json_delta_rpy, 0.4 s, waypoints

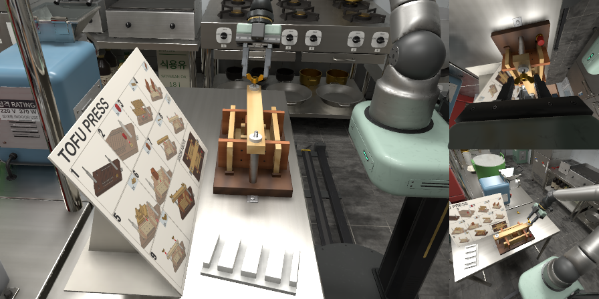R 409 -33 168, 5 60 -80, -99 10 1, 43. Camera 443 861 522, 4 -83 -55, -100 -5 1

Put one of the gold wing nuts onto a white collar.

{"arm": {"position": {"x": -0.1, "y": -1.2, "z": -10.0}, "rotation": {"roll": -0.3, "pitch": 0.0, "yaw": -0.1}, "grip": 0.30}}
